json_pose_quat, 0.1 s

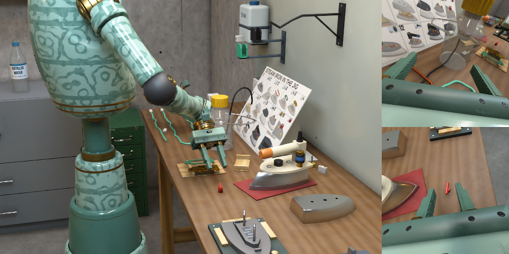R 344 -360 80, 7 -73 -68, -99 -10 1, 41. L 430 116 93, 53 -81 -26, -83 -55 1, 110. Base. Camera -76 -1739 691, 23 92 -32, 97 -24 -2
{"right": {"position": [0.344, -0.360, 0.080], "rotation": [0.272, 0.681, -0.612, 0.297], "gripper": 0.041}, "left": {"position": [0.430, 0.116, 0.093], "rotation": [0.292, 0.702, -0.373, 0.532], "gripper": 0.110}, "base": [0.000, 0.000, 0.000]}

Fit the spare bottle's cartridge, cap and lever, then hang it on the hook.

{"right": {"position": [0.345, -0.360, 0.079], "rotation": [0.270, 0.680, -0.613, 0.297]}}
